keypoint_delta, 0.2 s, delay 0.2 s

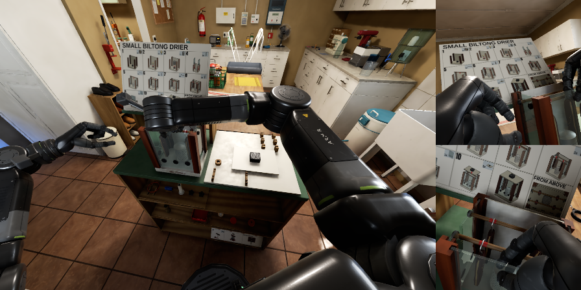R -194 337 430, -38 91 17, 24 -8 97, 0, tips 15 38 124, 24 53 126, 7 54 125, -10 43 56, -22 42 51. L -381 335 403, 73 56 38, -17 70 -69, 7, tips 15 -31 125, 16 -61 125, 7 -44 74, -10 -41 66, -22 -40 59. Base. Head -20 42. Camera 573, 0 67 74, 100 0 0

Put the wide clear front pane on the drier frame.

R500500500498501494501500506t500497500i499503500m500504500r500500500l500500500 L500500500499503497501497503t500500500i500500500m500500499r500500500l500500500 B500500500 E501500
